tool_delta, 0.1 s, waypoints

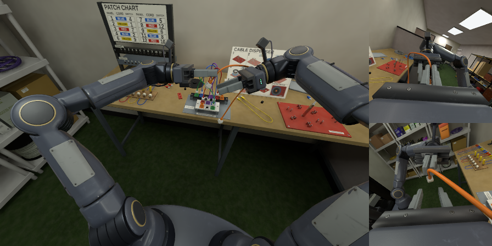R 125 262 403, -92 39 -2, 10 28 96, 40. L 94 215 422, 98 -10 -19, -22 -31 -92, 4. Base. Camera 594, 0 73 68, 100 0 0

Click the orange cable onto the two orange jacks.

R505502504506503494500 L501500500500500500496 B500500500
